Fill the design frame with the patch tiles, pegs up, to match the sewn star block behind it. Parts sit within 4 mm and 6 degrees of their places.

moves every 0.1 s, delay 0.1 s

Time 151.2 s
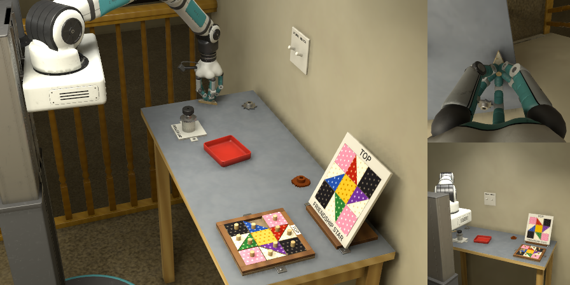C532 R496759748500600500577500564009t500489647i511497648m508511647r492511648l489496648e451630684

R500494499t500513493i483505489m490486490r511484489l516505489
R500486499l515505490
R501476496500501500500
R504468490
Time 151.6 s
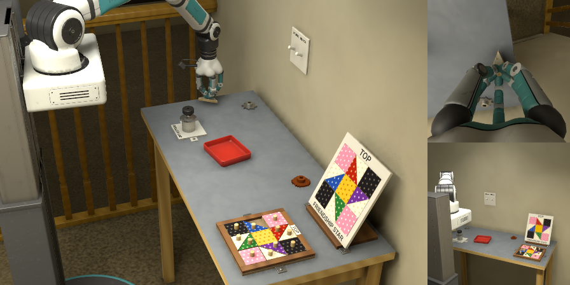C532 R496755748500600500577500564007t500490647i511497647m507510646r493510648l490497647e451628684

R511467477
R520471460
R526478448500501500500
R528486442
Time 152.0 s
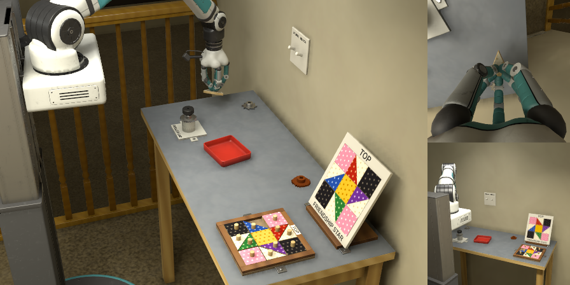C532 R502743736500600500577500563007t500490647i511497647m507510646r493510648l490497647e453613678

R528493439499502500500t500513492i485504490m490487490r511484488l514504491
R528497438
R527498438500501500500
R525499437500501500500
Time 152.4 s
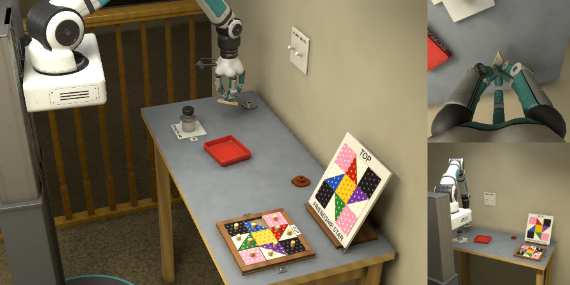C532 R515740710500600500579500562007t500490647i511497647m507510646r493510647l490497647e461604666

R524499436500502500500
R522499436499502500500
R520499435
R517499434499501500500
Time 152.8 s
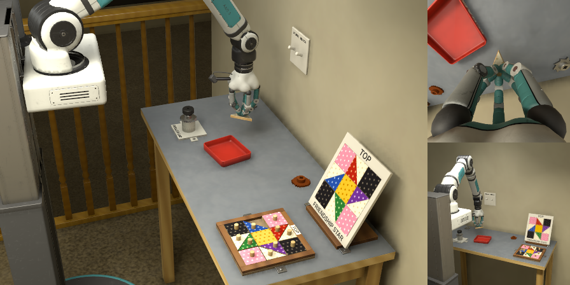C532 R526740682500600500580500560007t500490647i511497647m507510646r493510647l490497647e468599652

R515499434500502500500i485504491l513504492
R513498434500502500500
R510498433499502500500
R508499432
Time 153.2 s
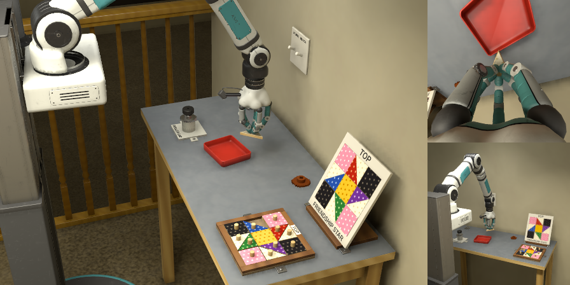C532 R533740654500600500582500558007t500490647i511497647m507510646r493510647l490497647e474596637

R505500432500502499500
R503499432
R500499432499501500500
R499499432499502500500
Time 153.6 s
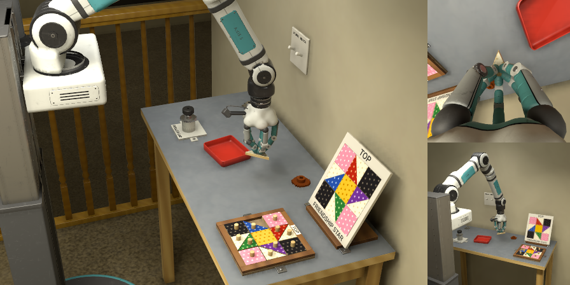C532 R535740624500600501583499556007t500490647i511497647m507510646r493510647l490497647e476594620

R497499432t501514491i486503491r512484487l512504492
R496499432
R494501433499501500500
R493505434499502500500
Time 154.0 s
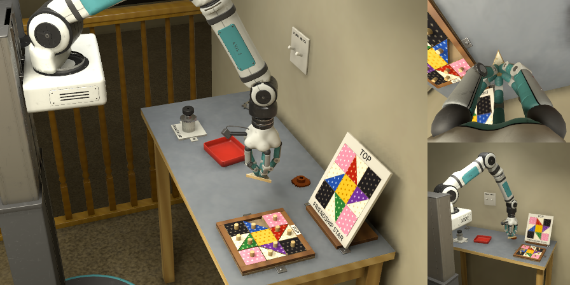C532 R534740595500600500584500554007t500490647i511497647m507510646r494510647l490497646e476594604

R493510439
R494516448500501500500
R495520464
R498521481
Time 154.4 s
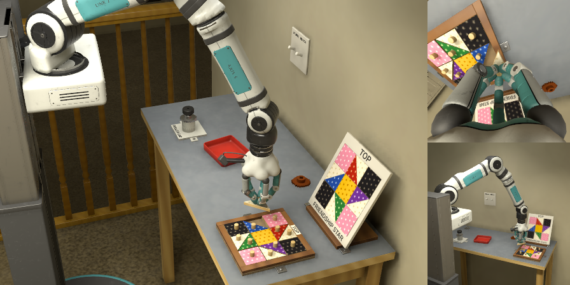C532 R532745572500600501585500553007t500490647i511497647m507510646r494510647l490497646e476599589

R499517494t501515491i486503492m489488490r512483487l511504493
R499512500
R499506501
hold
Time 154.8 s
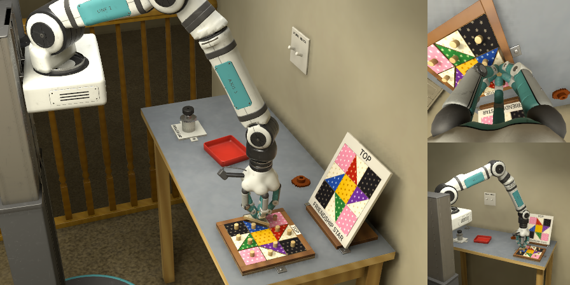C532 R532753567500600500585500553006t500490647i511497647m507510646r494510647l490497646e478605585

hold
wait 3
R498499501
R498499502t501515491i487502493l511504494
R499499501
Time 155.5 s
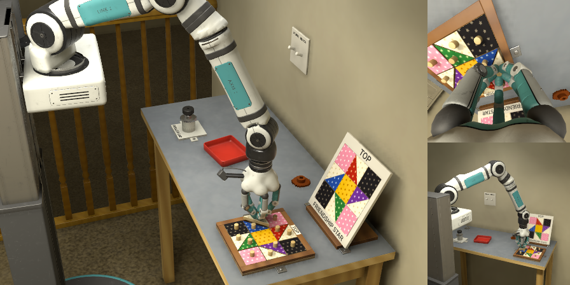C532 R531754567500600500585500553006t500490647i511497647m507510646r494510647l490497646e478606585

hold
hold
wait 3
R500499501500501500500
R501499501
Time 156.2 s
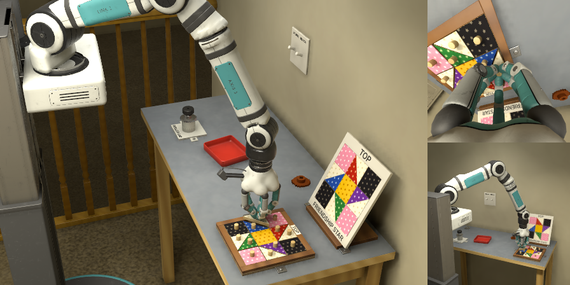C532 R531754567500600500585500552006t500490647i511497647m507510646r494509647l490497647e478606585

R501500501
R500501501
R499503501
R499504500
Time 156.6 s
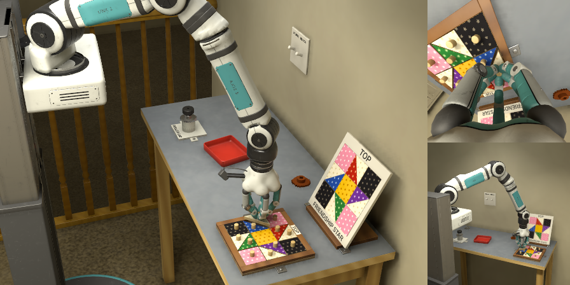C532 R532754568500600500586500552006t500490647i511497647m507510646r494509647l490497647e478606585

R499504500
R499504500
R499503500
R499502500
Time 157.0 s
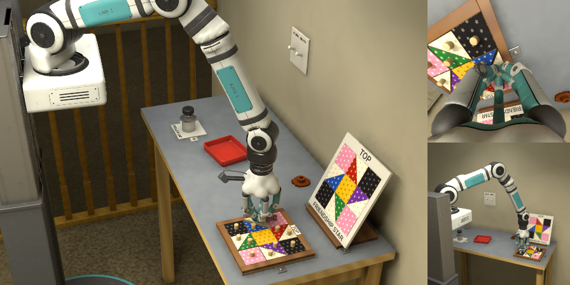C532 R532756568500600500586500552006t500490647i511497647m507510646r494509647l490497647e479608585

R499501500
hold
Rt501516491m490487490r512482486l511503494
hold
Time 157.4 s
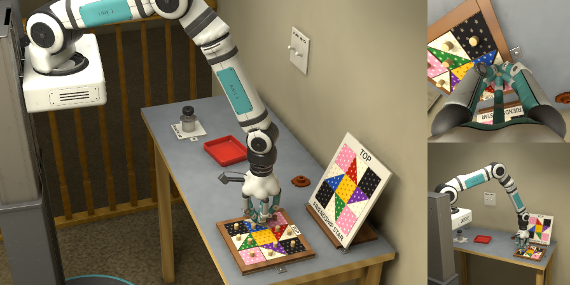C532 R532757568500600500586500552006t500490647i511497647m507510646r494509647l490497647e479609585

Rt501512493i490502495m492490493r510486490l508503495
Rt500504498i497501499m497497498r503495497l503501499
R499500500t500500499i501500500m500501500r500501500l499500500
Rt500499500
